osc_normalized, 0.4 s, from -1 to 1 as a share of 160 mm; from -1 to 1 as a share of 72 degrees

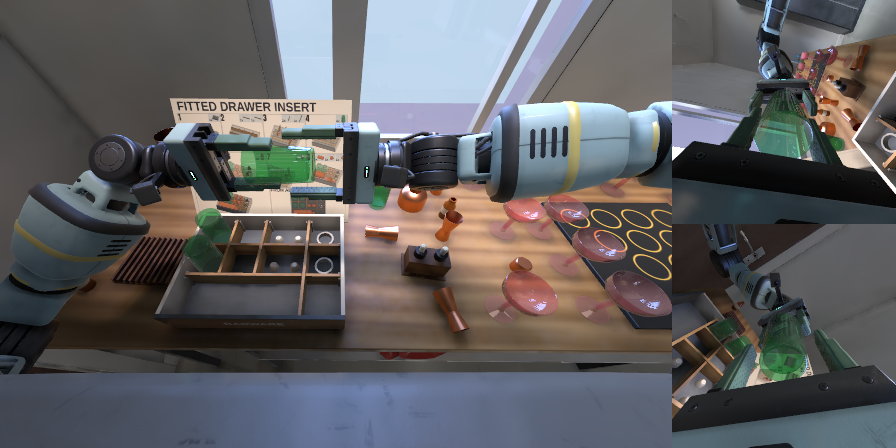R 474 62 280, 2 100 -1, 25 1 97, 81. L 477 103 278, 0 -100 0, 0 0 -100, 61. Base. Head 0 52. Camera 193 0 493, 62 0 -79, 0 -100 0

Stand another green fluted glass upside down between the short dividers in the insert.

[0.000, 0.002, 0.000, 0.000, 0.000, 0.000, 0.19, 0.000, 0.000, 0.000, 0.000, 0.000, 0.000, 0.07, 0.000, 0.000, 0.000, 0.000, 0.000]
